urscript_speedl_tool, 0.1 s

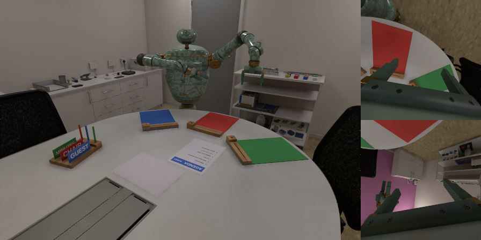R 174 332 1544, 88 45 13, -29 30 91, 110. L 476 332 1369, 0 100 0, 85 0 -53, 110. Base. Camera 632, 0 40 92, 100 0 0

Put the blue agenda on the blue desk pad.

speedl(in_tool([-0.082, -0.139, 0.088, 0.80, -0.81, 1.57]), a=5) # right
rq_move(0) # right
speedl(in_tool([0.000, 0.000, 0.000, 0.00, 0.00, 0.00]), a=5) # left
rq_move(0) # left
set_base([0.000, 0.000, 0.00])
